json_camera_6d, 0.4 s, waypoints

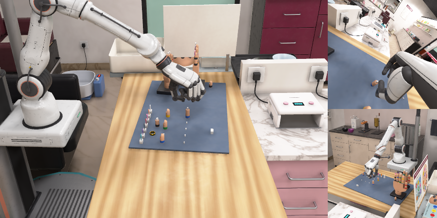R 101 -28 1514, 10 86 50, 97 3 -25, 10, tips 24 44 154, 25 89 156, 9 62 105, -14 57 94, -30 55 85. Base. Camera 823, -2 -86 -50
{"arm": {"position": [0.101, -0.028, 1.514], "rotation": [0.234, -0.505, 0.831, 0.967, 0.033, -0.253], "gripper": 0.010, "thumb": [0.024, 0.044, 0.154], "index": [0.025, 0.089, 0.156], "middle": [0.009, 0.062, 0.105], "ring": [-0.014, 0.057, 0.094], "little": [-0.030, 0.055, 0.085]}, "base": [0.000, 0.000, 0.000]}

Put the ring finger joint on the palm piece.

{"arm": {"position": [0.102, 0.004, 1.534], "rotation": [0.236, -0.501, 0.832, 0.966, 0.030, -0.256], "gripper": 0.010, "thumb": [0.025, 0.044, 0.154], "index": [0.025, 0.089, 0.156], "middle": [0.009, 0.062, 0.105], "ring": [-0.014, 0.057, 0.093], "little": [-0.030, 0.055, 0.085]}, "base": [0.000, 0.000, 0.000]}
